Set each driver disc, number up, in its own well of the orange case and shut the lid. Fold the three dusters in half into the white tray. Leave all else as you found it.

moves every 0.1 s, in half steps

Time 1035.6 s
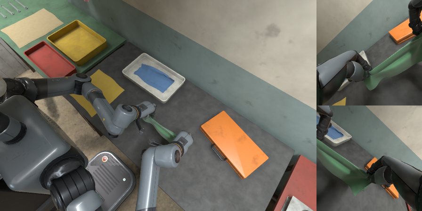C562 R524704310506600506566491574000t514554621i525563626m506570622r486543556e476670203 L488705343505600506433508426000t509448620i524447626m506430622r486457556e403684380

Re478572524
R500500500e474582533
Re472582539
R500500500e470578545
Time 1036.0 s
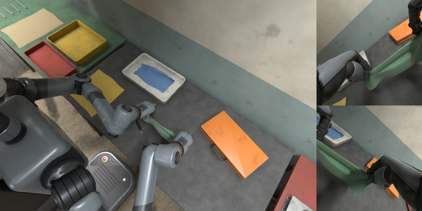C562 R524704310506600507566491574000t514554621i525563626m506570622r486543556e471686210 L488705343505600506433508426000t509448620i524447626m506430622r486457556e403685380

Re468574551
R500500500e468570558
Re467564563
R500500500500500500500e466558567
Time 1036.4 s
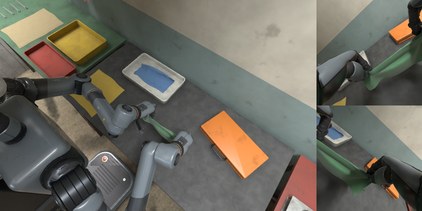C562 R524704310506600507566491574000t514554621i525563626m506570622r486543556e464702222 L488705343505600507433508426000t509448620i524447626m506430622r486457556e403685380

Re468552568
R498500503e479536554 L498502503501500498500
R495500506500502500500e492516529 L495500506e496490512
R491498513 L492500511e492484521
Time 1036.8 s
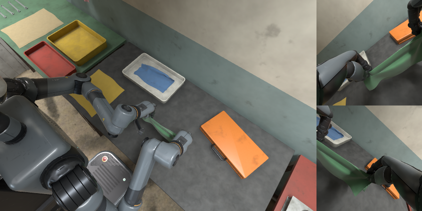C562 R523704310506600507567491574000t514554621i525563626m506570622r486543556e459710233 L488705344506600507433509426000t509448620i524447626m506430622r486457556e403684381

R486498519 L487498518e487484525
R479500529 L480498528e478492526
R473500537 L475496534e470498528
R471500541501500498500 L473498537e466500527
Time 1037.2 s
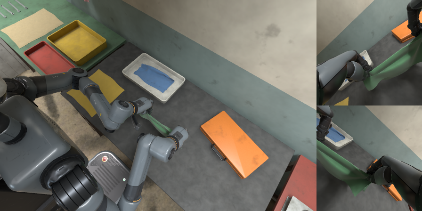C562 R519704316506600507567491574000t514554621i525563626m506570622r486543556e460710235 L484704350506600507433509426000t509448620i524447626m506430622r486457556e398682387

R472500539 L472498539501500498500
R474500540 L473496537
R474500540 L475496538
R475500538501500498500 L475498538
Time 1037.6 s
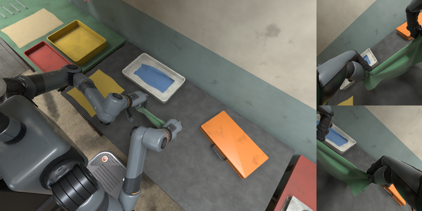C562 R513704325507600507567490573000t514554621i525563626m506570622r486543556e461711240 L478704358507599508433510426000t509448620i524447626m506430622r486457556e390682392

R474500540 L473496537
R472500539 L472496539503500500500
R472500539503500500500 L472496539e459492522
R474500540 L475496538e459490522
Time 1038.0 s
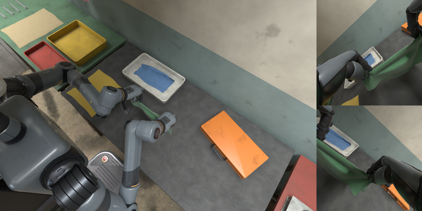C562 R508704334508599508567489573000t514554621i525563626m506570622r486543556e463712244 L472703367507599509433511427000t509448620i524447626m506430622r486457556e381681397

R474500540 L475498538501498498500e457492518
R475500538 L474498540
R473502537501500498500 L473496537
R472500539 L473496537
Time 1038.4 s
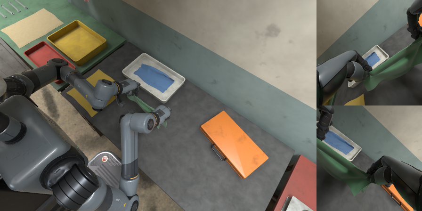C562 R502705343508599509567488573000t514554621i525563626m506570622r486543556e464712251 L467703375508599509434512426000t509448620i524447626m506430622r486457556e372680401

R474500540 L473496537
R474500540501498498500 L474498540501500498500e452502505
R475500538 L474498540
R475502538 L475498538
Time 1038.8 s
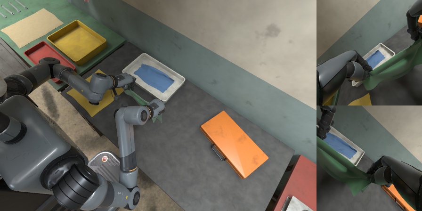C562 R497705351509599509567487574000t514554621i525563626m506570622r486543556e465713258 L461702384509599510434513426000t509448620i524447626m506430622r486457556e361679402

R475502538503500500500 L475496538503500500500
R475502541 L476498540
R475502541501500498500 L476498540
R478500541 L478498541
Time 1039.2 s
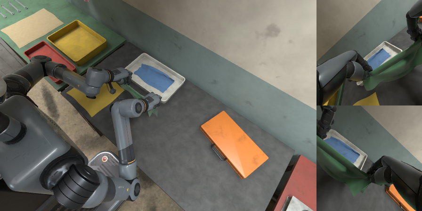C562 R491706360510599510567486573000t514554621i525563626m506570622r486543556e465713265 L456702393509599511434514426000t509448620i524447626m506430622r486457556e352677403

R478502541 L477500542501500498500
R478502541 L478500541
R480502542503500500500 L480500542
R481502543e511490530 L481500543e464476501
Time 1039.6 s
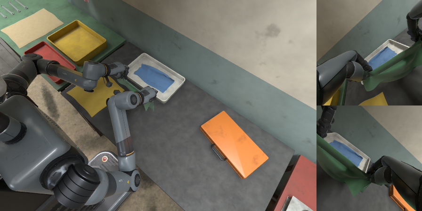C562 R487706370510599511567486573000t514554621i525563626m506570622r486543556e465712273 L451702402510599511434515426000t509448620i524447626m506430622r486457556e343674403

R481502543501500498500e518488530 L481500543
R484504543e511490533 L484502543501500498500
R484504543e509488531 L486504544
R486504544e522482528 L487504545
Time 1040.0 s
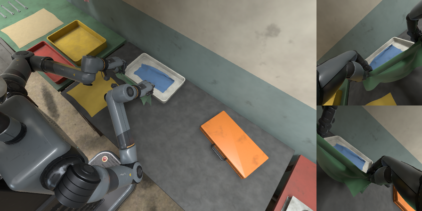C562 R483707379510599511567485573000t514554621i525563626m506570622r486543556e468709280 L447702412510599511434515427000t509448620i524447626m506430622r486457556e336669403

R493506544503500500500e522480528 L492504546
R500508544 L500506544501500498500
R507508545501498498500 L510506544
R514510539e514484522 L516508543
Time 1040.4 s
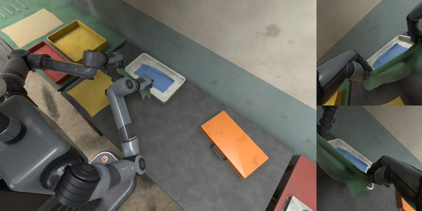C562 R483709389511599511566484573000t514554621i525563626m506570622r486543556e471706287 L447704422511599512434516427000t509448620i524447626m506430622r486457556e335668403

R520510537e522482518 L522510538503500500500
R527512534503500500500 L526512536
R528512533e517484515 L530512534501500498500
R527512532501500498500e519482514 L529512531
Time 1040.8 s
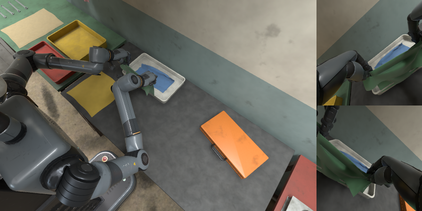C562 R488711397511599512566483573000t514554621i525563626m506570622r486543556e475702291 L453706430511599513434517427000t509448620i524447626m506430622r486457556e340670404

R529514531502500497500e514484515 L528514533501498498500
R528512530e508488513 L528514533
R526508526 L529516531501500498500
R522506524 L529516531
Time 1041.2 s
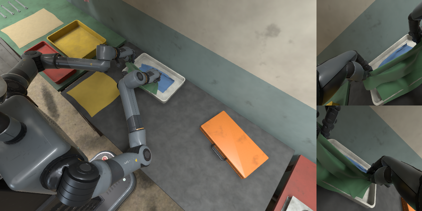C562 R494714404512598513566482573000t514554621i525563626m506570622r486543556e477699294 L459710437512598513434517427000t509447620i524447626m506429622r486457556e347672405

R522506524 L528516533502500497500
R521508525501500498500 L528518533
R521508525 L527520532
R521510525503500500500 L528518533503500500500
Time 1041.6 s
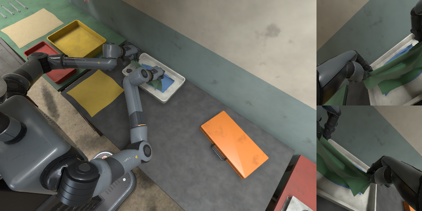C562 R499716409513598513566482573000t514554621i525563626m506570622r486543556e478696298 L466714444513598514434518427000t509447620i524447626m506429622r486457556e354674405

R523510526504500498500e511482513 L528518530
R524510525e521474512 L528518530502500497500
R524510525e518474516 L528520530
R521510522501500498500 L524518528
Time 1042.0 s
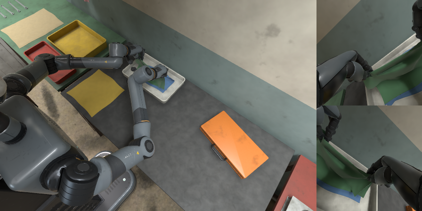C562 R505718415513598515566480572000t514554621i525563626m506570622r486543556e481691301 L472718451513598515434520427000t509447620i524447626m506429622r486457556e361675404

R518508520 L521512522501500498500
R512504514 L513510517
R505502506 L507504510
R502500504 L504502505
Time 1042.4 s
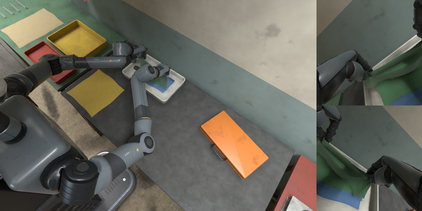C562 R508720418514598515566480572000t514554621i525563626m506570622r486543556e481689304 L475721455514598515434520427000t509447620i524447626m506429622r486457556e366676404

hold
R500500500501500498500
hold
hold
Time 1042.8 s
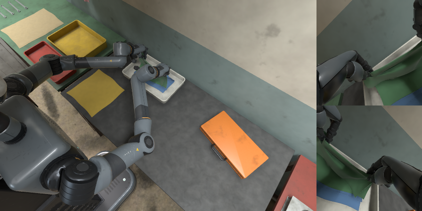C562 R508720418515598515566479572000t514554621i525563626m506570622r486543556e480689304 L476721455514598515435521427000t509447620i524447626m506429622r486457556e366676404

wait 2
R498498499499498502500 L498498499
L498496496
R498496496499500502500 L495494494
R495494494499500502500 L493490490499500502500
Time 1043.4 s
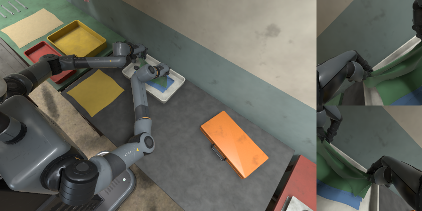C562 R507719418514598515566480573000t514554621i525563626m506570622r486543556e481689304 L475720455514598515435521427000t509447620i524447626m506429622r486457556e365676404

R493492490498500503500 L489486487498500503500e490486507
R491492489498500503500 L488482486498500503500
R490490490496500502500 L487482483498500503500
R490492490496500502500 L486484482496500502500
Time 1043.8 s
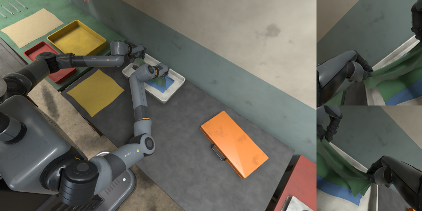C562 R505718416512598513566483573000t514554621i525563626m506570622r486543556e481690303 L472717451512598514434518427000t509447620i524447626m506429622r486457556e362674405

R490490490498500503500 L486484485496500502500
R491492489498500503500 L486484485495500504500
R492492487495500504500 L485482484496500505500
R492490487 L486482482498500503500
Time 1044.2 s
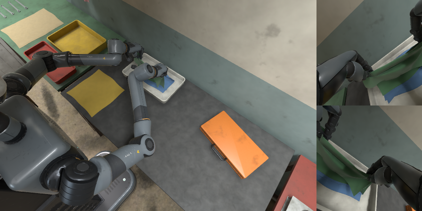C562 R503716413509599510566486574000t514554621i525563626m506570622r486543556e481690302 L469713448510599511434515426000t509447620i524447626m506429622r486457556e359672406

R491488489496500502500 L487484483498500503500
R491490489496500502500 L486484485498500503500
R491490489498500503500 L486484482496500502500
R489490487498500503500 L486486482495500504500
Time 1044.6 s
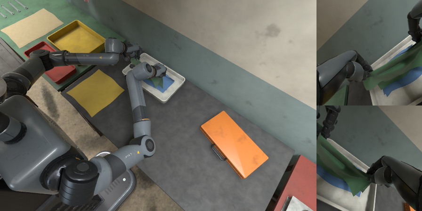C562 R501714411507599508566489574000t514554621i525563626m506570622r486543556e481691302 L466710444508599509434512426000t509447620i524447626m506429622r486457556e356671406

R489492487496500502500 L485486484
R488492489496500502500 L484488481498500503500
R489494487495500504500 L484490481495500504500
R488496486496500505500 L483490483495500504500
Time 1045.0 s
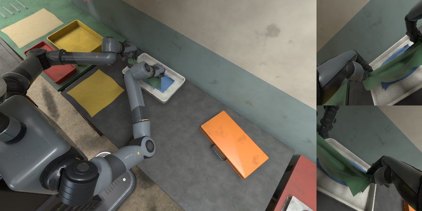C562 R498712408505600506566492574000t514554621i525563626m506570622r486543556e481691301 L462707440506600506433508426000t509447620i524447626m506429622r486457556e353669407

R486496485498500503500 L484492481
R487496483496500502500 L482496480498500503500
R486496482496500502500 L482498480496500505500
R485498484496500505500 L482500480495500504500e486490502
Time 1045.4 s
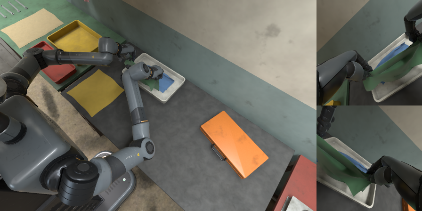C562 R495711405503600503566495575000t514554621i525563626m506570622r486543556e481692300 L459706436503600504433505426000t509447620i524447626m506429622r486457556e350668406

R486502485495500504500e503502492 L482500480495500504500
R486504485496500502500 L484502481
R489508487 L488510486498500503500
R493516493499500502500 L492516494
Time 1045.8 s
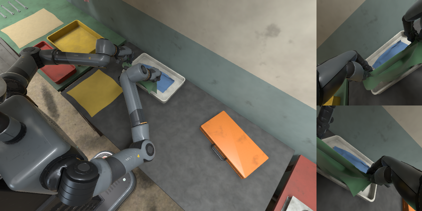C562 R492712402501600501567498575000t514554621i525563626m506570622r486543556e481694298 L455707432501600502433502426000t509447620i524447626m506429622r486457556e347667406

R503520502 L502518504
R509520509500500500500 L510520510501500498500
R509516511502500497500 L514518515502500497500
R509512509506500495500 L514516515505500496500
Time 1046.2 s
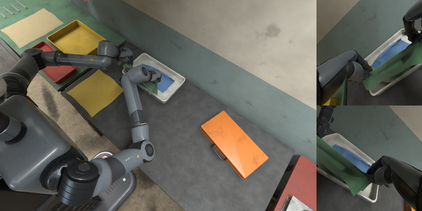C562 R494716403502600501567498575000t514554621i525563626m506570622r486543556e480694298 L457711434502600502433503426000t509447620i524447626m506429622r486457556e348669406

R509508509506500495500 L514512515506500495500
R509506509506500495500 L515512516507500493500
R509506509506500495500 L515514516507500493500
R509508509506500495500 L513516517506500495500
